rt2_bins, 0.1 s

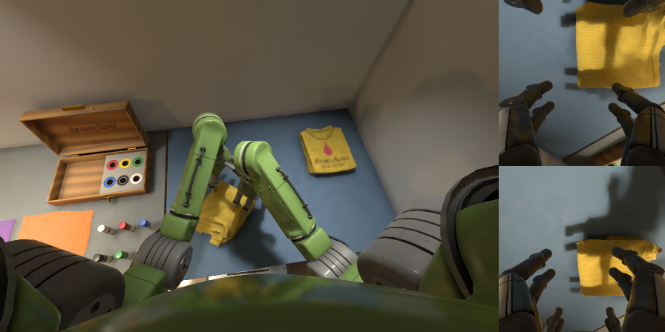R 333 -39 100, 0 0 -100, -77 64 0, 90, tips 18 -53 146, 18 53 147, -18 52 147, -18 -52 147. L 416 63 102, 0 1 -100, -77 64 1, 89, tips 18 53 147, 18 -52 147, -18 -53 147, -18 52 147. Base. Head -6 63. Camera 94 -6 785, 45 -5 -89, -10 -100 0

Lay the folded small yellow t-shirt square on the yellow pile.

0 130 129 124 132 130 128 87 128 134 128 128 124 128 128 124 128 128 132 128 127 127 124 127 132 128 87 128 123 128 128 132 128 128 132 128 128 124 128 128 128 128 128 128
